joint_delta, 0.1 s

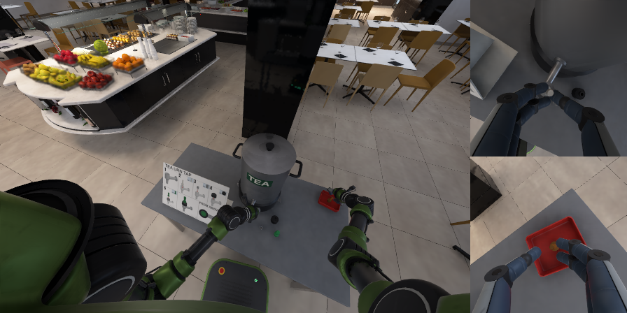R joints 34 24 50 57 -58 63, 639 -486 88, 41 -15 -90, -63 -76 -16, 23, tips 0 -20 145, 12 20 147, -12 19 146. L joints -33 -20 116 23 -45 123, 408 2 181, 43 -6 -90, 26 -95 19, 0, tips 0 10 145, 12 -9 147, -12 -4 145. Torso joints 771. Base. Camera 107 15 991, 61 14 -78, 22 -98 0

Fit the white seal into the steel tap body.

R500500500500500500501t500500500i500500500m500500500 L499499490503511495500t500496499i500508497m500500500 B500500500
